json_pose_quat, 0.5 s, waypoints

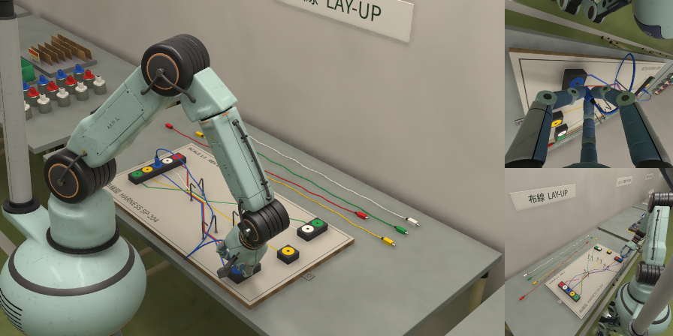R 190 -271 68, 17 57 -80, 22 77 60, 10, tips 0 -14 145, 10 6 146, -12 6 146. Base. Camera -582 -1177 1044, 57 63 -52, 73 -68 -1
{"arm": {"position": [0.190, -0.271, 0.068], "rotation": [0.047, 0.130, 0.941, 0.310], "gripper": 0.010, "thumb": [0.000, -0.014, 0.145], "index": [0.010, 0.006, 0.146], "middle": [-0.012, 0.006, 0.146]}, "base": [0.000, 0.000, 0.000]}

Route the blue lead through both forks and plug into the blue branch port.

{"arm": {"position": [0.191, -0.272, 0.064], "rotation": [0.051, 0.134, 0.938, 0.314], "thumb": [0.000, -0.013, 0.144], "index": [-0.014, 0.002, 0.132], "middle": [0.013, 0.001, 0.132]}}
